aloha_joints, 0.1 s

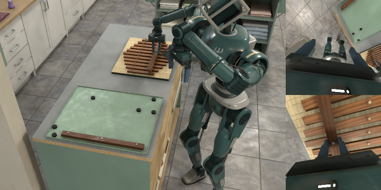R joints 89 136 -113 99 100 -66 -90, 71 -609 68, 13 14 -98, 74 -68 0, 30. L joints 115 31 -74 94 -64 115 -108, 398 123 447, 0 0 -100, 0 -100 0, 110. Torso joints 482. Base. Camera 1110 1103 1297, -37 -68 -63, -87 49 -1
[2.006, 0.539, -1.297, 1.639, -1.123, 2.012, -1.886, 1.00, 1.547, 2.380, -1.973, 1.720, 1.737, -1.146, -1.567, 0.27, 0.482, 0.000, 0.000, 0.000]

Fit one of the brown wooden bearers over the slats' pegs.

[2.006, 0.540, -1.297, 1.640, -1.122, 2.012, -1.885, 1.00, 1.546, 2.369, -1.991, 1.724, 1.717, -1.125, -1.550, 0.00, 0.482, 0.000, 0.000, 0.000]
